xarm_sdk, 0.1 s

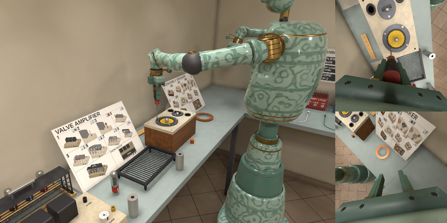R 405 -390 394, 24 38 -89, 83 -55 -1, 40. L 534 332 296, 0 1 -100, -86 52 0, 29. Base. Camera -181 1318 735, 50 -77 -40, -84 -55 0
right.set_servo_cartesian([404.6, -390.2, 393.6, -179.3, -26.5, 56.0])
right.set_gripper_position(306)
left.set_servo_cartesian([533.9, 332.0, 295.9, -179.9, 0.4, -121.1])
left.set_gripper_position(222)
base.move(0.0, 0.0, 0.0)

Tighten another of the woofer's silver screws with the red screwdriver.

right.set_servo_cartesian([404.3, -390.2, 393.7, -179.3, -26.5, 56.0])
left.set_servo_cartesian([534.3, 331.9, 291.5, -180.0, 0.4, -131.6])
left.set_gripper_position(4)
base.move(0.0, 0.1, 0.0)
